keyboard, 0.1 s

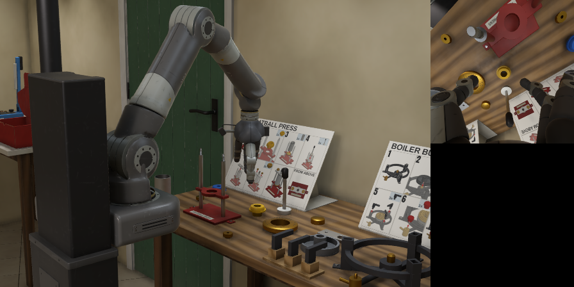R 111 495 1867, 0 100 2, -4 -2 100, 89, tips 0 -63 176, 30 122 159, 0 49 178, -30 122 159. Base. Camera 654, 0 21 98, 100 0 0

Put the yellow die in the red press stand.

> d9 f20 w3 e3 x11 thumb 0 3 0
